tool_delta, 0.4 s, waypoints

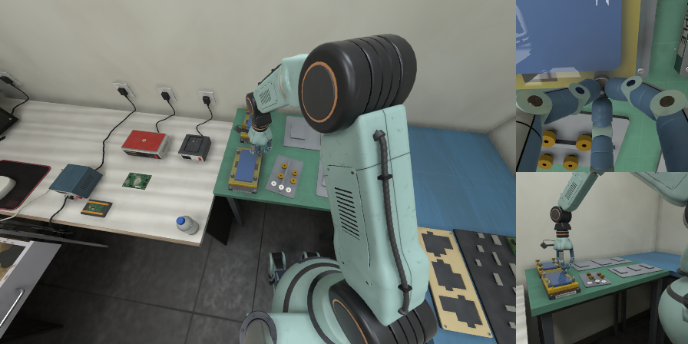R 8 613 449, 0 100 0, 66 0 75, 6, tips 0 -10 147, 10 6 147, -10 6 147. Base. Camera 1503, 0 87 49, 100 0 0

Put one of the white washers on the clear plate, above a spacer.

R500500503500500500494t500504498i494497497m506497497
